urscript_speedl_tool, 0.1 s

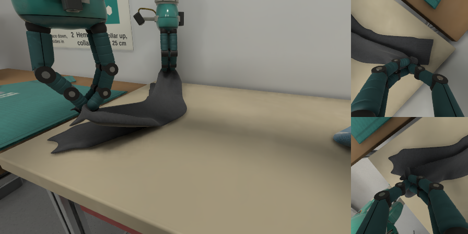R -126 80 229, 0 100 -1, 77 1 64, 0, tips 0 -6 147, 12 5 148, -12 6 147. L -21 81 501, 0 100 0, -13 0 99, 0, tips 0 6 143, 12 -8 145, -12 -7 145. Base. Head 22 26. Camera 953, 0 43 90, 100 0 0

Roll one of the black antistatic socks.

speedl(in_tool([0.076, -0.051, 0.120, 0.00, 0.00, 0.00]), a=5) # right
rq_move(255) # right
set_thumb([0.000, 0.000, 0.000]) # right
set_index([0.000, 0.000, 0.000]) # right
set_middle([0.000, 0.000, 0.000]) # right
speedl(in_tool([0.082, 0.055, 0.112, 0.00, 0.00, 0.00]), a=5) # left
rq_move(255) # left
set_thumb([0.000, 0.000, 0.000]) # left
set_index([0.000, 0.000, 0.000]) # left
set_middle([0.000, 0.017, -0.002]) # left
set_base([0.000, 0.000, 0.00])
set_head([0.00, 0.00])
